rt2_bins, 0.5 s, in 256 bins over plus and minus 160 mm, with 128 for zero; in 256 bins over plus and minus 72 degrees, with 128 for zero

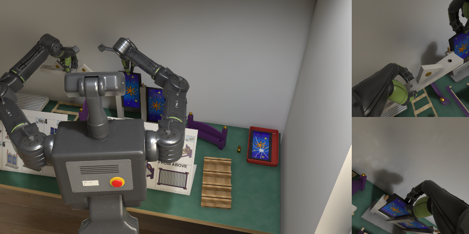R 651 -67 375, 2 0 -100, 97 -25 2, 1, tips 15 38 124, 24 54 125, 6 54 125, -9 38 59, -21 40 52. L 638 194 399, 0 -1 -100, -96 27 -1, 26, tips 15 -28 124, 24 -69 125, 7 -69 125, -10 -37 59, -21 -40 52. Base. Camera -905 -167 1385, 77 -6 -64, -7 -100 1

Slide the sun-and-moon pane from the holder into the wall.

0 128 128 79 128 128 128 255 128 128 128 128 128 128 128 128 128 128 128 128 128 128 128 128 128 128 128 128 128 225 128 128 128 128 128 128 128 128 128 128 128 128 128 128 128 128 128 128
